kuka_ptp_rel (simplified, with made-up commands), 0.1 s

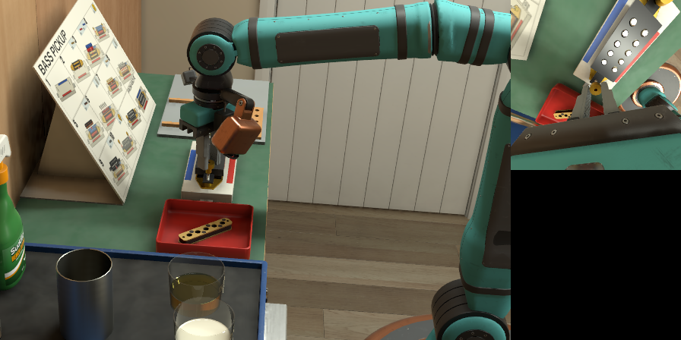R joints -1 -5 105 0 80 -140, 603 7 78, 0 0 -100, -63 -77 0, 20. Camera 448 1371 858, 4 -86 -50, -99 -9 7

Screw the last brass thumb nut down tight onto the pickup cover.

PTP_REL {A1 0.04, A2 -0.01, A3 0.18, A4 0.00, A5 -0.16, A6 -0.04}
GRIP(0.4)
